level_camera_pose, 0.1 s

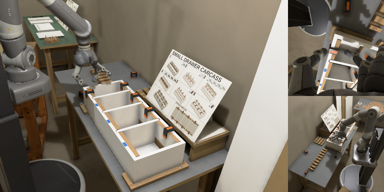R -272 638 1241, 3 100 0, 72 -2 69, 53, tips 0 -39 175, 30 125 157, 0 37 178, -30 125 157. Base. Camera 835, 2 50 87, 100 -5 0
R432659560503600500572498569053t500500500i500500500m500500500r500500500 B500500500

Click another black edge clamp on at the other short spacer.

R430659564503600502561497580053
